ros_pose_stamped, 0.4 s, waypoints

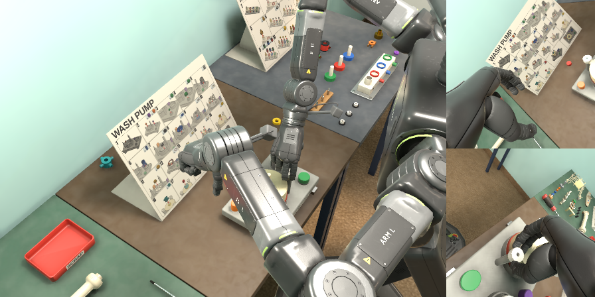R 281 3 949, 0 1 -100, -6 100 1, 17, tips 13 28 124, 24 61 125, 6 60 125, -10 41 57, -22 41 52. L 422 251 1143, 1 0 -100, -77 64 0, 62, tips 15 -8 124, 24 -85 125, 7 -85 125, -10 -41 66, -22 -39 60. Base. Camera 170 861 1927, 23 -65 -72, -94 -34 1
right_pose: {position: {x: 0.2807, y: 0.0027, z: 0.9492}, orientation: {x: 0.029, y: -1.000, z: -0.004, w: 0.001}}
right_gripper: {position: 0.0175}
right_thumb: {thumb_x: 0.0133, thumb_y: 0.0282, thumb_z: 0.1240}
right_index: {index_x: 0.0240, index_y: 0.0614, index_z: 0.1251}
right_middle: {middle_x: 0.0065, middle_y: 0.0600, middle_z: 0.1247}
right_ring: {ring_x: -0.0099, ring_y: 0.0414, ring_z: 0.0567}
right_little: {little_x: -0.0216, little_y: 0.0411, little_z: 0.0518}
left_pose: {position: {x: 0.4217, y: 0.2510, z: 1.1431}, orientation: {x: -0.423, y: 0.906, z: 0.000, w: 0.003}}
left_gripper: {position: 0.0621}
left_thumb: {thumb_x: 0.0151, thumb_y: -0.0080, thumb_z: 0.1245}
left_index: {index_x: 0.0238, index_y: -0.0854, index_z: 0.1250}
left_middle: {middle_x: 0.0067, middle_y: -0.0849, middle_z: 0.1249}
left_ring: {ring_x: -0.0101, ring_y: -0.0405, ring_z: 0.0662}
left_little: {little_x: -0.0215, little_y: -0.0391, little_z: 0.0595}
base: {forward: 0.0000, left: 0.0000, turn_left: 0.000}

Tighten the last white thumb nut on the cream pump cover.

right_pose: {position: {x: 0.2789, y: 0.0024, z: 0.9491}, orientation: {x: -0.050, y: -0.999, z: -0.002, w: 0.001}}
right_gripper: {position: 0.0025}
right_thumb: {thumb_x: 0.0183, thumb_y: 0.0413, thumb_z: 0.1210}
right_index: {index_x: 0.0229, index_y: 0.0570, index_z: 0.1240}
right_middle: {middle_x: 0.0055, middle_y: 0.0560, middle_z: 0.1237}
right_ring: {ring_x: -0.0103, ring_y: 0.0427, ring_z: 0.0559}
right_little: {little_x: -0.0212, little_y: 0.0411, little_z: 0.0519}
left_pose: {position: {x: 0.4212, y: 0.2510, z: 1.1428}, orientation: {x: -0.423, y: 0.906, z: -0.001, w: 0.003}}
left_gripper: {position: 0.0624}
left_thumb: {thumb_x: 0.0152, thumb_y: -0.0082, thumb_z: 0.1244}
left_index: {index_x: 0.0237, index_y: -0.0856, index_z: 0.1250}
left_middle: {middle_x: 0.0067, middle_y: -0.0851, middle_z: 0.1249}
left_ring: {ring_x: -0.0102, ring_y: -0.0405, ring_z: 0.0663}
left_little: {little_x: -0.0213, little_y: -0.0391, little_z: 0.0595}
base: {forward: 0.0001, left: 0.0000, turn_left: 0.000}
